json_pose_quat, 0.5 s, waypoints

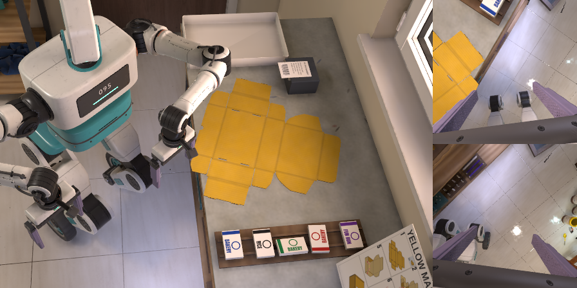R 346 -357 153, 0 0 -100, 0 -100 0, 128. L 441 -2 161, 0 0 -100, 0 -100 0, 128. Base. Camera 1043 -626 1613, -33 45 -83, 74 67 7
{"right": {"position": [0.346, -0.357, 0.153], "rotation": [0.000, -1.000, 0.000, 0.002], "gripper": 0.128}, "left": {"position": [0.441, -0.002, 0.161], "rotation": [0.001, 1.000, 0.000, 0.000], "gripper": 0.128}, "base": [0.000, 0.000, 0.000]}

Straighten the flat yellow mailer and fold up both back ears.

{"right": {"position": [0.345, -0.356, 0.154], "rotation": [0.000, -1.000, 0.000, 0.000]}, "left": {"position": [0.440, -0.001, 0.161]}, "base": [0.036, 0.005, 0.315]}
